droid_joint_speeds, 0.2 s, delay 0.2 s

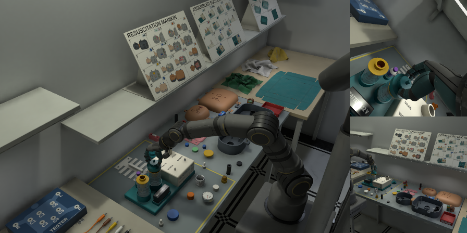R joints -48 26 -36 96 17 26 1, 566 157 162, 1 1 -100, 100 9 1, 28, tips 13 19 104, 20 60 105, 5 60 105. Torso joints 515. Base. Camera -68 885 1018, 49 -68 -55, -81 -58 0

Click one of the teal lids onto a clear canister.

[0.07, 0.07, 0.09, 0.05, 0.06, -0.12, -0.05, 0.83, 0.000, 0.000, 0.000, 0.000, 0.000, 0.000, 0.000, 0.000, 0.000, 0.000, 0.000, 0.000, 0.00]
